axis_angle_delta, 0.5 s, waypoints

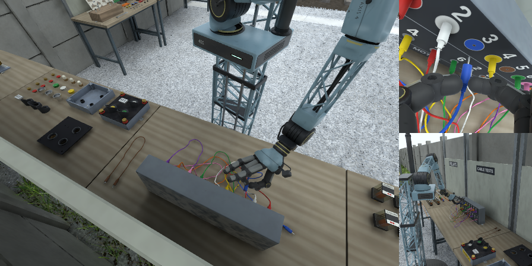R 462 468 168, 78 -12 -61, 40 -66 64, 6, tips 0 -16 159, 30 103 173, 0 13 161, -30 95 176. Camera 781 546 855, -43 -46 -78, -70 71 -3

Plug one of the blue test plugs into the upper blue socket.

position: 1.6 -0.1 -1.0; rotation: -0.36 -0.21 -0.91 4.1; gripper: 0.0; thumb: 0.0 0.9 -0.5; index: 0.0 0.3 -0.2; middle: 0.0 -1.3 -0.8; ring: 0.0 -0.2 0.1
